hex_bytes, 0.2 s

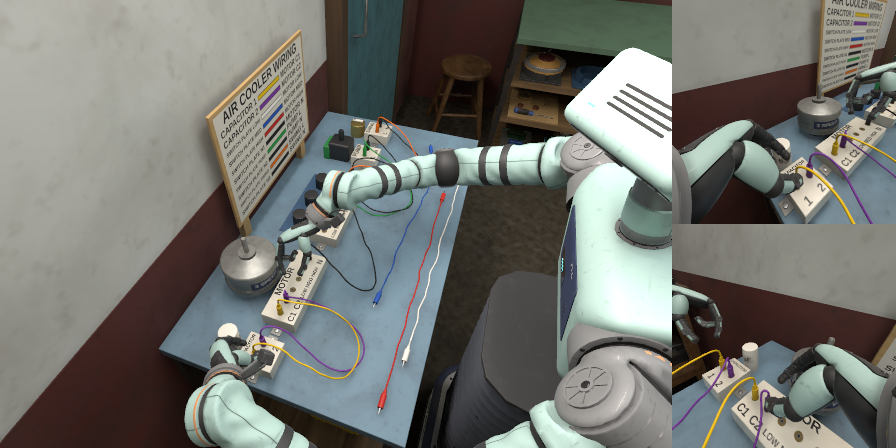R -107 697 507, -6 79 -62, -100 -1 10, 12, tips 13 22 104, 13 57 106, 5 36 62. L -173 696 331, 37 78 50, 81 -1 -58, 13, tips 12 -22 104, 13 -57 105, 5 -36 62. Base. Camera 1581, -1 74 68, 100 2 0

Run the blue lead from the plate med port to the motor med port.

7256C164380966B7F9D7E80080080080080080080080080089D8C276C81665E7C2D7F800800800800800800800800800800800800
